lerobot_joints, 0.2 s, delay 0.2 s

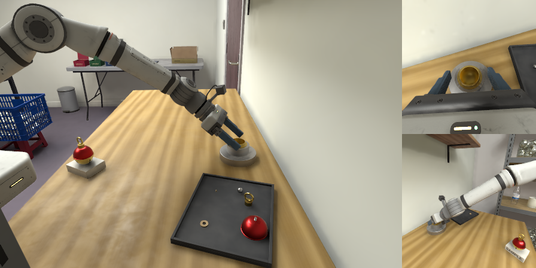R joints -28 53 72 -69 27 -90, 818 299 937, 76 -7 -64, -10 -99 0, 80. Torso joints 483. Camera 803 -369 1272, -13 89 -43, 99 14 -1
{"j1.pos": -28.2, "j2.pos": 53.1, "j3.pos": 71.9, "j4.pos": -69.1, "j5.pos": 27.1, "j6.pos": -89.6, "grip.pos": 73, "t1.pos": 482.5}

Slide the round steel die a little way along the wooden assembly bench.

{"j1.pos": -28.1, "j2.pos": 54.0, "j3.pos": 71.4, "j4.pos": -69.8, "j5.pos": 26.8, "j6.pos": -88.9, "grip.pos": 77, "t1.pos": 482.5}
